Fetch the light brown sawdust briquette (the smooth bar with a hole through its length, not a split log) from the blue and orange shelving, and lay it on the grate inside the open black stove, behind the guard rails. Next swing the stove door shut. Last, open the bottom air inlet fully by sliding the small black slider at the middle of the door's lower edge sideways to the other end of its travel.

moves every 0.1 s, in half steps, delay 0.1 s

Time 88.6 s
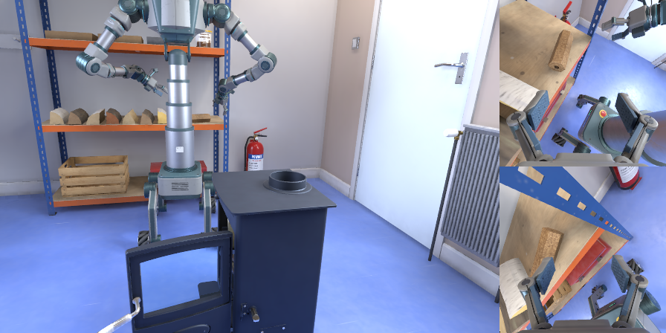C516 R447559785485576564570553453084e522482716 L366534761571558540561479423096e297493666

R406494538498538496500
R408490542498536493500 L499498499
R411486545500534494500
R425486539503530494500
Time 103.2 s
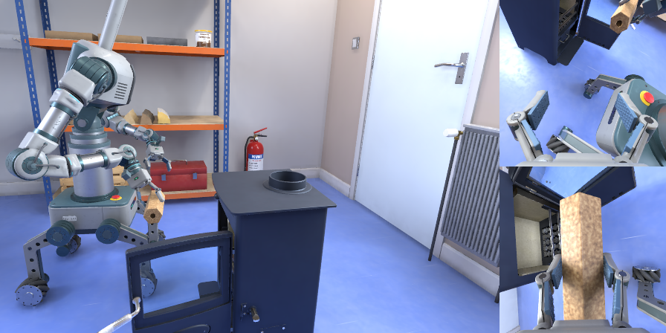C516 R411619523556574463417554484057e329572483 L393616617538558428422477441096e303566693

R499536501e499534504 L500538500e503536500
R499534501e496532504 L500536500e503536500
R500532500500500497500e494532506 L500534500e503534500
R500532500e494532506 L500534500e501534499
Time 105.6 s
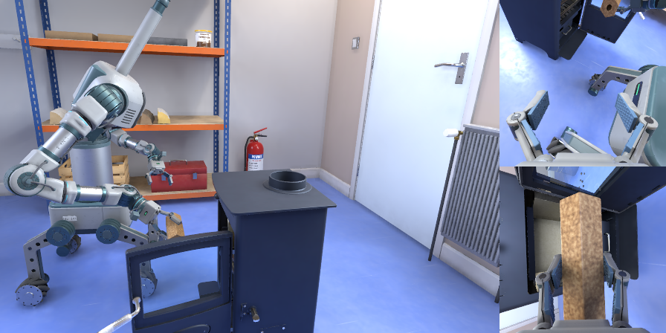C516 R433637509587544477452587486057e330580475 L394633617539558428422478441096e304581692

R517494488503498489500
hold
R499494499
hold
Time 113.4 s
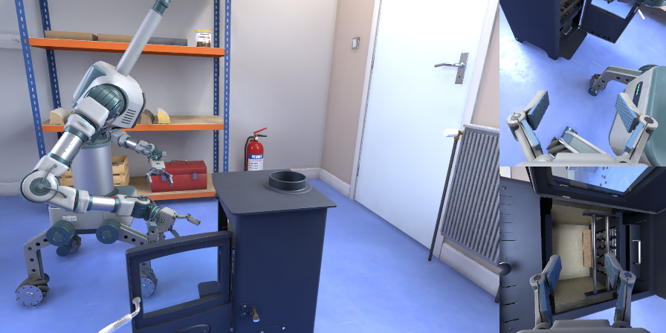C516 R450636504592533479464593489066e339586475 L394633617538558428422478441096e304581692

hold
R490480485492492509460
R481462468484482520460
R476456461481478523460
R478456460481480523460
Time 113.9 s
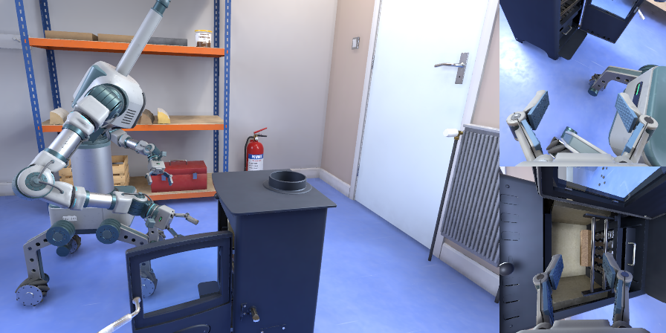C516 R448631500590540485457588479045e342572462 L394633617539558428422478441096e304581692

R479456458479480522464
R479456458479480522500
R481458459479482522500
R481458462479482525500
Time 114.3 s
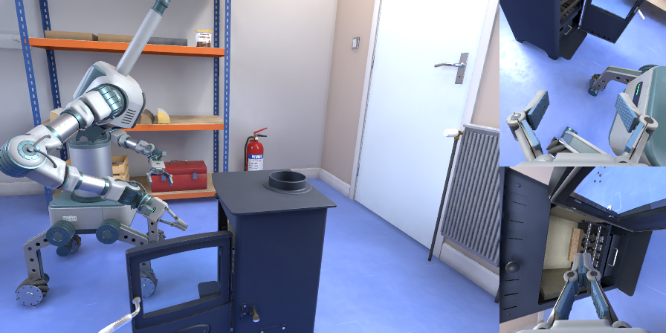C516 R443622491584553492449575459000e350545448 L394633617539558428422478441096e304581692

R481458462479480525500e488418489 Le503502500
R482458458479480522500e466434501
R485460455479482522500e477440503
R487464455479482522500e478454506
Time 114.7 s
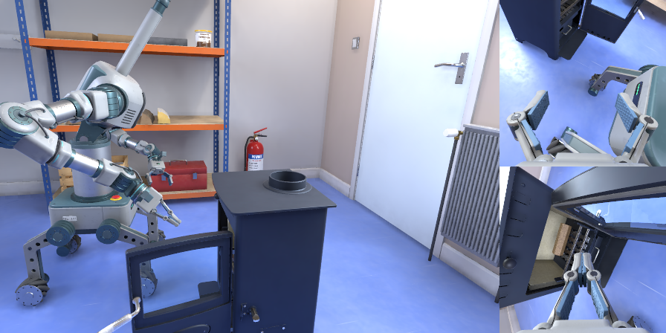C516 R440615483576565495445560443000e347532448 L394633617539558428422479441096e304581692

R493468452479480522500e472474509
R497470445482482519500e472484509
R508472430489490512500e479492508
R519474413e487496505
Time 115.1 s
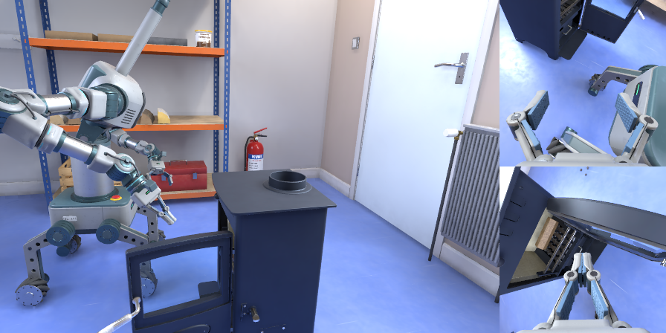C516 R439608470565576495446541426000e339524450 L394633617538558428422478441096e304581692

R529482406e506498497
R536494404500500500500e525504491
R540504408e538508486
R536516418e541516486
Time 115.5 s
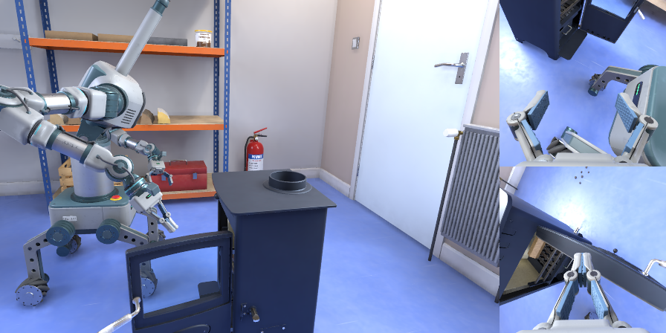C516 R445606452564577495446540426000e341523449 L394633617539558428422479441096e304581692

R523538444e535534489
R509558473e518552495
R496556504e500564503
R487546529e480560509
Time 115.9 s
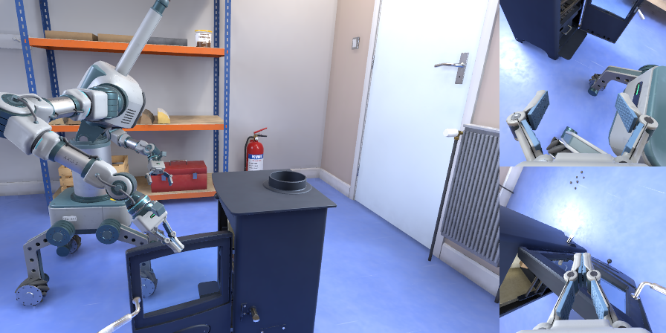C516 R451614439564577495446540426000e348529447 L394633617538558428422478441096e304581692

R476524549499500499500e466552515
R469506562500498497500e457540520
R464498567501496496500e450534524
R460498577500496494500
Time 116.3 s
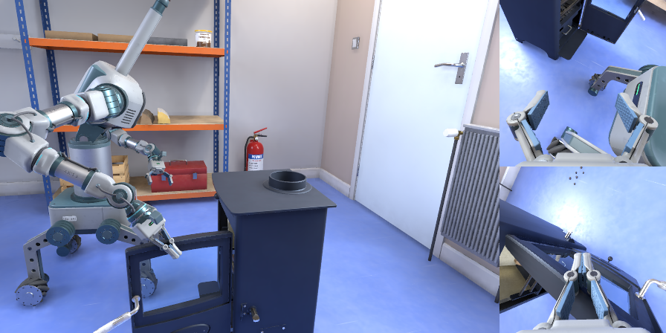C516 R446621450565576495447541425000e338542451 L394633617538558428422479441096e304581692

R468498580501496493500
R475498587503494491500
R483498591501494493500
R491498594501494493500
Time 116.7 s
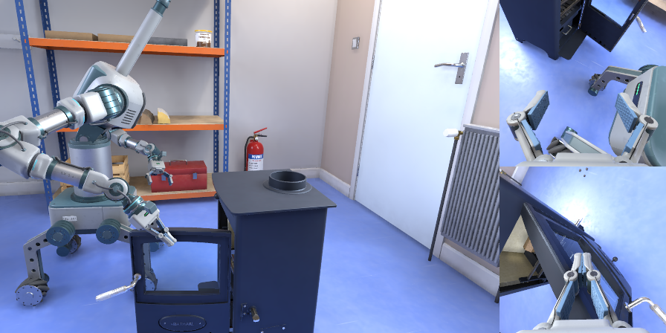C516 R440621465569572497451543424000e330550457 L394633617539558428422479441096e304581693

R504496592503494491500
R512496586501494493500
R521496580503494494500
R526498574503494494500
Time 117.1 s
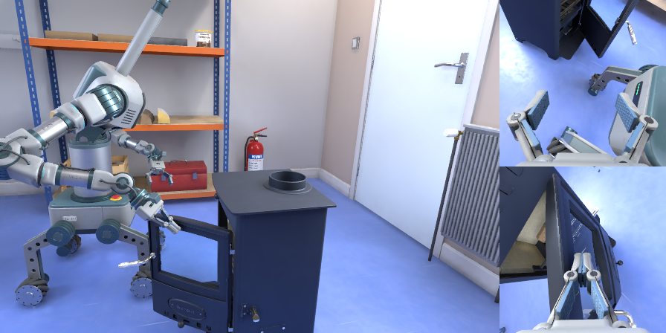C516 R441621486573568500457546422000e327566466 L394633617538558428422478441096e304581692

R530498567503494494500
R533496559503494494500
R532496550503494494500e533546518
R534496543501496496500e536544517
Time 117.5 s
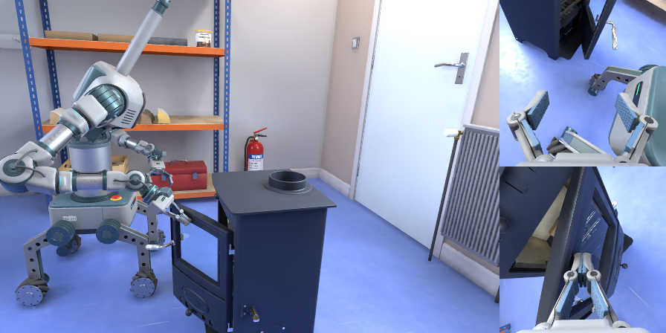C516 R447621499576565503461549422000e332574469 L394633617538558428422478441096e304581692

R535496539501496496500
R535496536501496496500
R529496528501498496500
R525496521501498496500
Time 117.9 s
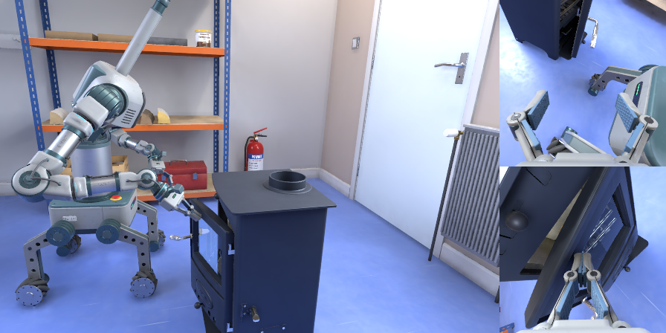C516 R455621508578563506465551421000e341584473 L394633617538558428422478441096e304581692

R519496515
R516496512501498499500
R512498511500498497500
R507498510500498497500
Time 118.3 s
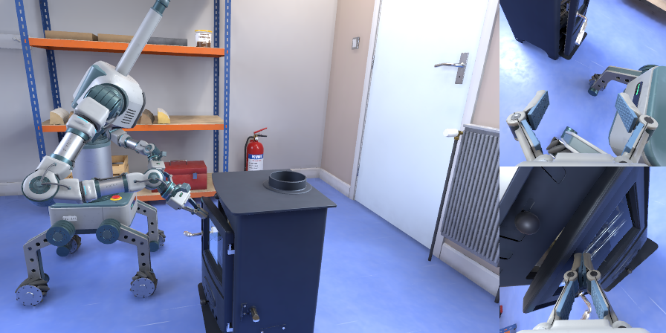C516 R460621511579561507467552421000e345587474 L394633617539558428422478441096e304581692

R507496507501498499500
R507496504
R509496503
R507496501
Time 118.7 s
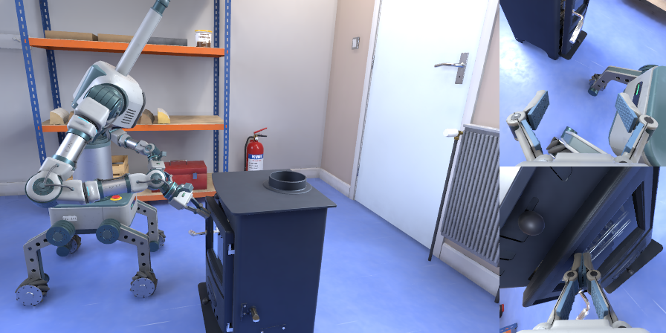C516 R461622513579560509469553421000e346587474 L394633617539558428422478441096e304581692

R506496500
R504496501
R506496503
R506498503
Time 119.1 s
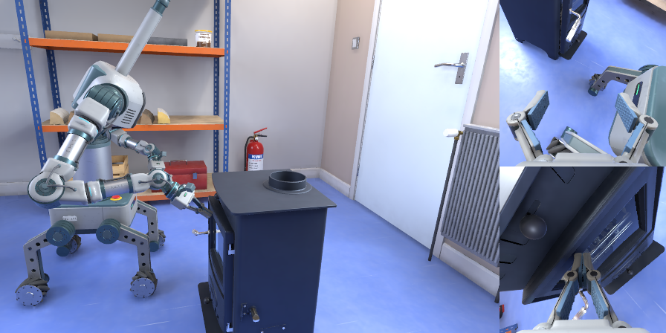C516 R463621513579560509469553421000e348588474 L394633617539558428422478441096e304581692

R507498501
R506496503
R504496501
hold
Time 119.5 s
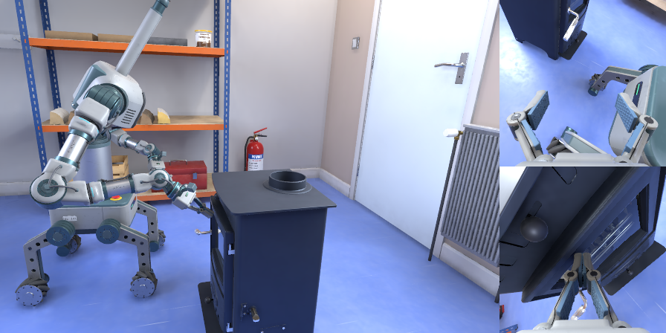C516 R464622513579561508468552421000e349589474 L394633617538558428422478441096e304581692

hold
R479512491e475498506
R457532481499498499540
R451558479493494499540
R461576480486490500540
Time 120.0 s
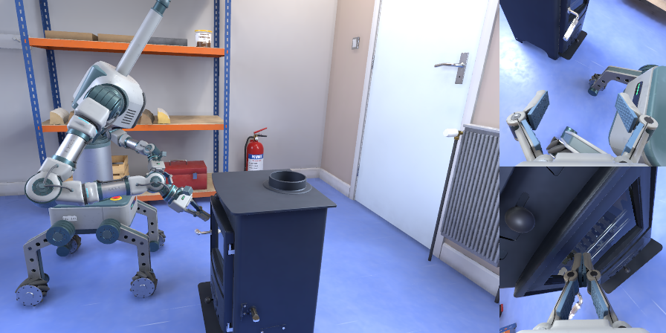C516 R458627511579560509470552420005e341586475 L394633617539558428422478441096e304581692

R476592488482486502538
R493598496479482502500e517516511
R501600499477480503500e529524513
R500598497477480503500e534526513
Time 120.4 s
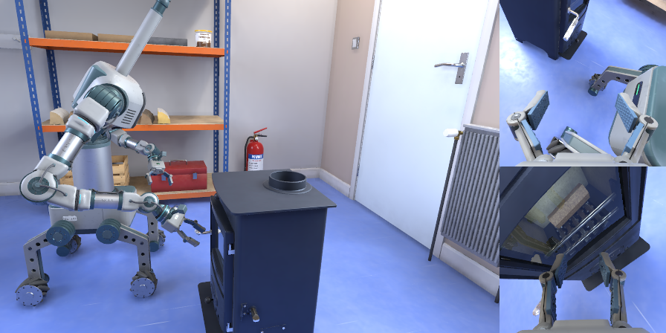C516 R455648509578562509479539410050e342589477 L394633617539558428422479441096e304581692

R500598497477480503500e536526515
R501598499476480502500e537528519
R500598497475480504500e540532524
R500598497476480505500e540532530
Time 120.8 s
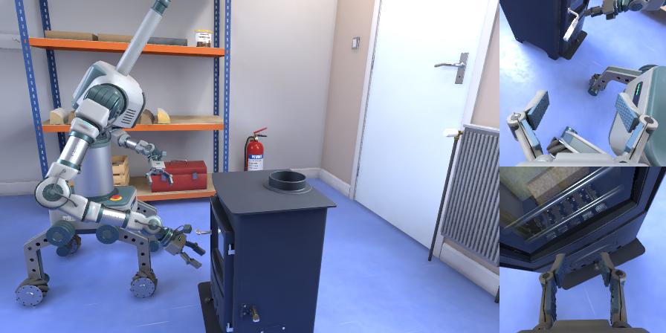C516 R455671508575565510493522403050e350595482 L394633617538558428422478441096e304581692

R501598499477480503500
R500594497477480503500
R499580499480484503500
R499562499486488503500
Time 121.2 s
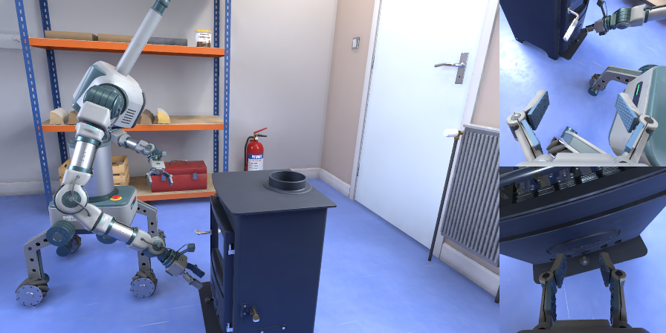C516 R455692507573568509508505400050e358603491 L394633617538558428422478441096e304581692

R499532499492494503500
hold
hold
R500496500500500500500
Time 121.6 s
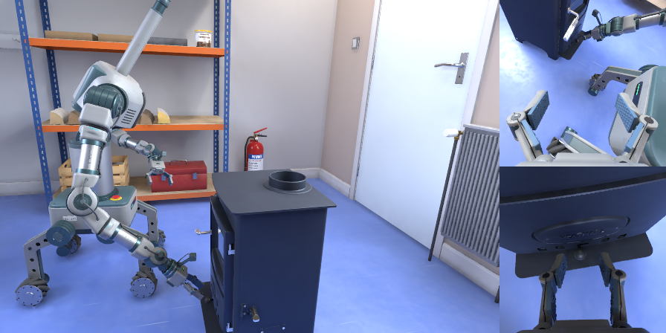C516 R455699507571569509512500401050e361604494 L394633617539558428422478441096e304581692

hold
R504504501
R509520505
R514534508
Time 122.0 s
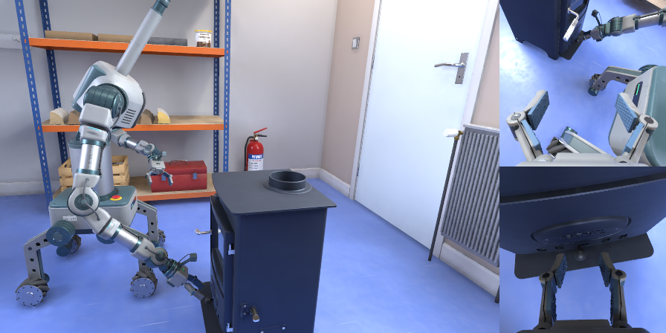C516 R456701508571569509512500401050e363605496 L394633617539558428422478441096e304581692

R519540509
R517538508
R513528507
R510518504
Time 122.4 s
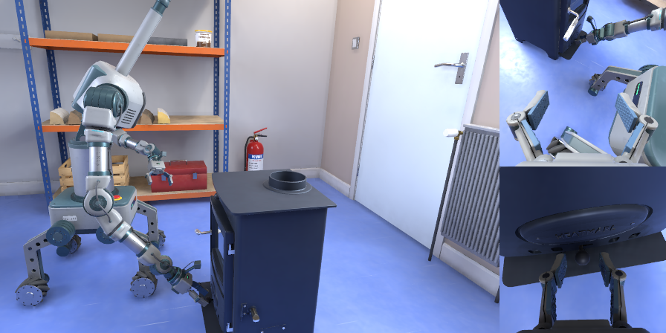C516 R460710509572569509512500401050e372609506 L394633617538558428422478441096e304581692

R509512503
R507506501
hold
hold
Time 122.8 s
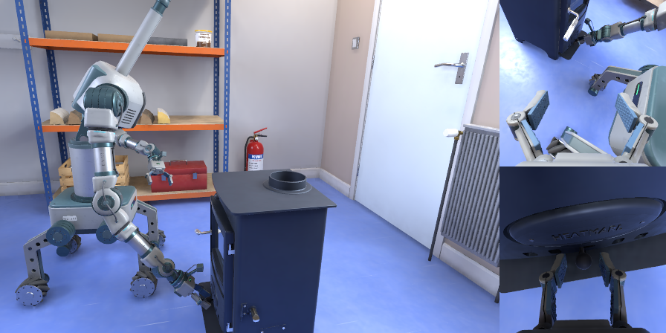C516 R462712510572569509512500401050e375610509 L394633617539558428422478441096e304581692

R499496499500500500464
hold
hold
hold
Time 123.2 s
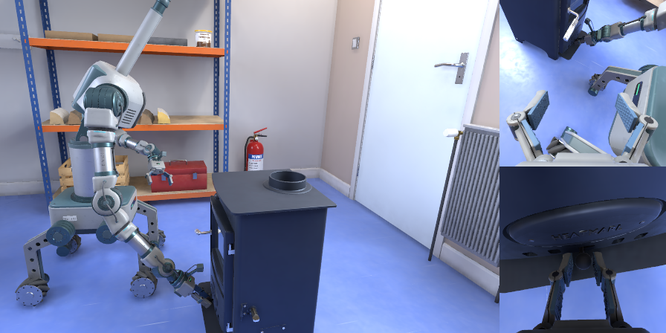C516 R461712509572569509512500401024e375610508 L394633617539558428422478441096e304581692

hold
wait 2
R503496497
R505496491
R508496483
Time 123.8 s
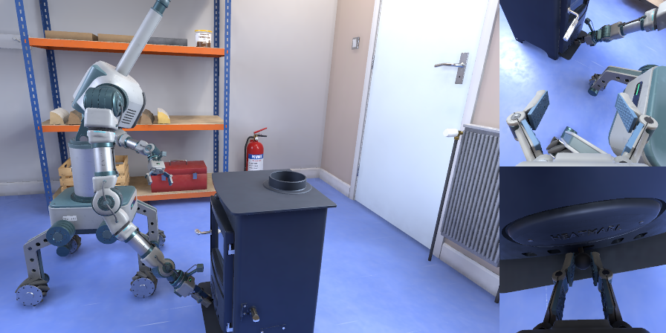C516 R461712509572569509512500401024e376610508 L394633617539558428422478441096e304581692

R509496481
R508496486
R508496488
R510496490
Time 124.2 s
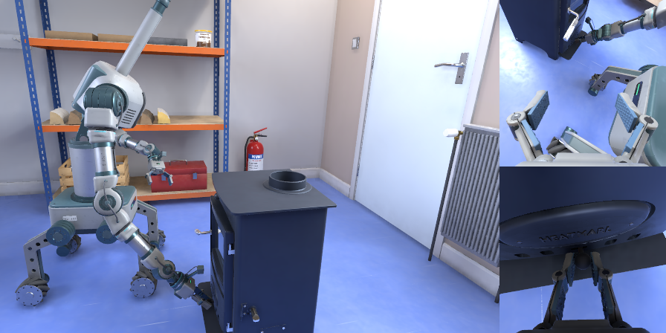C516 R462712507571569509512500401024e377609507 L394633617539558428422478441096e304581692

R508496491
hold
hold
R507496498
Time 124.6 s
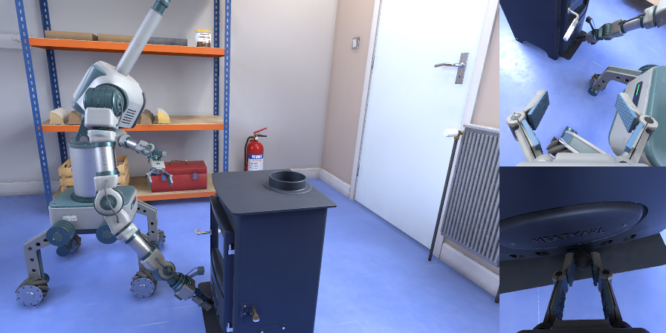C516 R463712505571570509512500401024e378609506 L394633617539558428422478441096e304581692

hold
hold
R507496501
R507496504500500500526
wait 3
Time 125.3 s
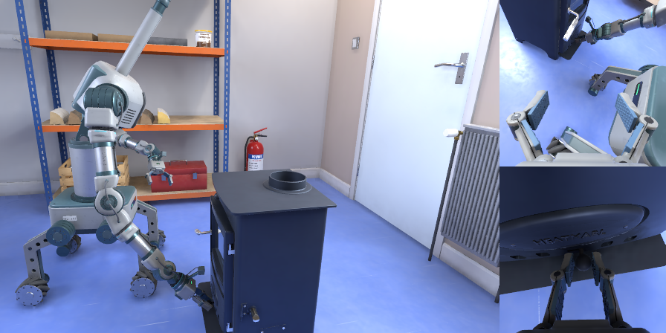C516 R463712506571570509512500401034e379609506 L394633617539558428422478441096e304581692

hold
hold
R497496500
R490486499
R479476496
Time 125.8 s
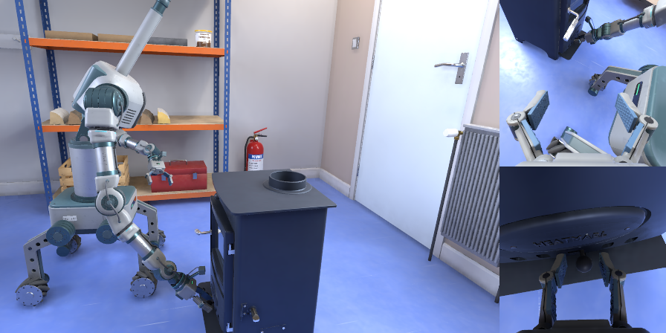C516 R463712506571570509512500401050e377609505 L394633617538558428422478441096e304581692

R464466494
R455456493
R443448490
R436444489
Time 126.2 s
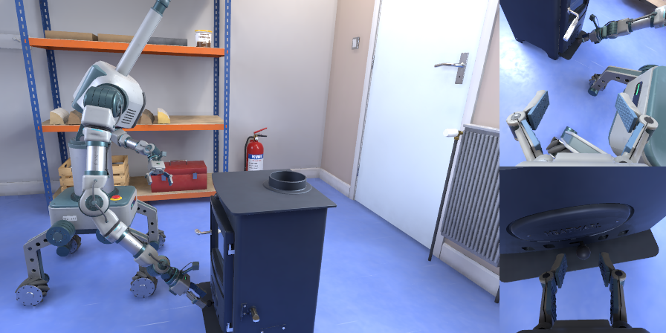C516 R455704504571570509512500401050e362605495 L394633617538558428422478441096e304581692

R433442486
R436442486
R446450490
R459462491
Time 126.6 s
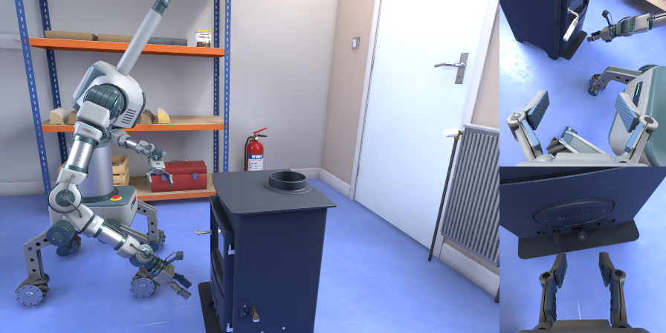C516 R441692502571570509512500401050e346596486 L394633617539558428422478441096e304581692

R479478493
hold
hold
R499496499
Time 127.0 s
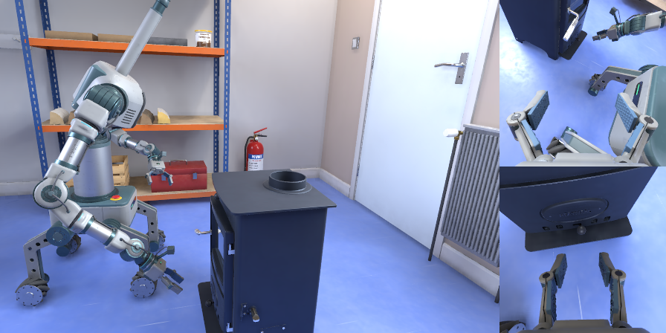C516 R437689501571570509512500401050e342594484 L394633617539558428422478441096e304581692

R499496499
hold
hold
hold
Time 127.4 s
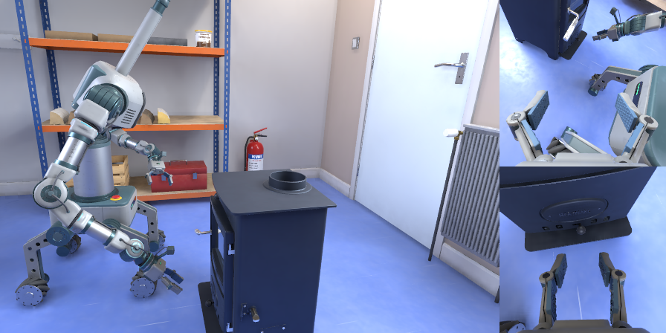C516 R437689501571570509512500401050e342595484 L394633617538558428422478441096e304581692

hold
hold
hold
hold
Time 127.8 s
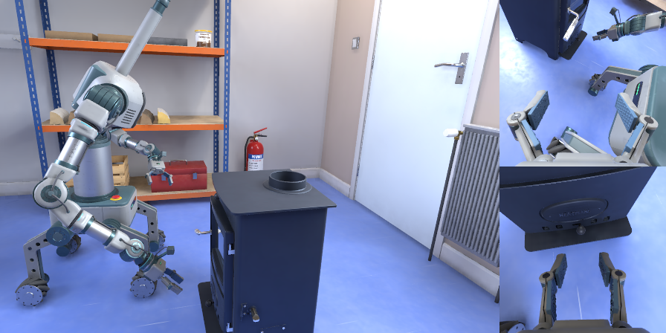C516 R437689501571570509512500401050e342595484 L394633617539558428422478441096e304581692

hold
hold
hold
hold
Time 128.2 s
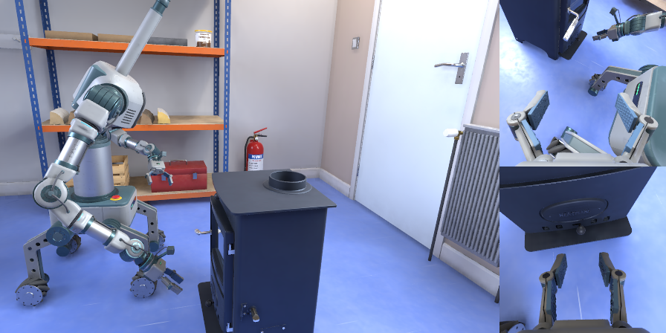C516 R437689501571570509512500401050e342595484 L394633617539558428422478441096e304581692

done
